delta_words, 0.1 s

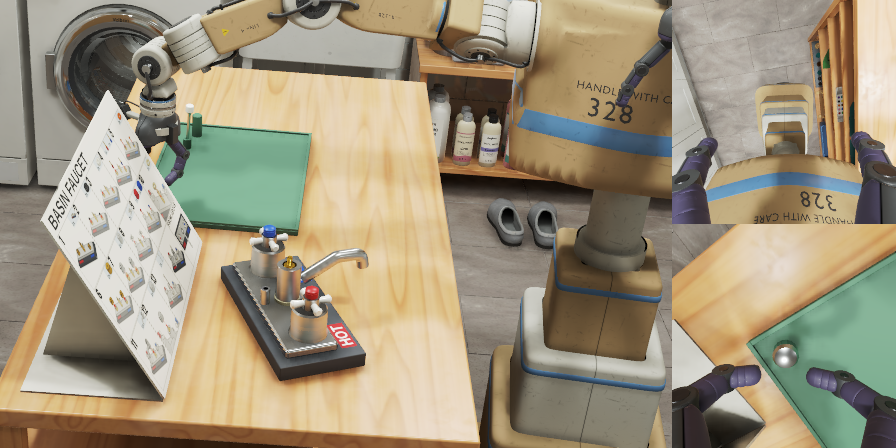R -238 901 1703, 0 100 0, 59 0 81, 38, tips 0 -28 130, 0 27 130. L 528 584 1472, 0 100 0, -99 0 14, 126, tips 0 75 146, 0 -74 147. Base. Camera 1810, 4 48 87, 100 -8 0

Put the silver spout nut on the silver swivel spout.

R down 5 away 2 close 1t500500500i500500500 L right 0 tipaway 0 B500500500
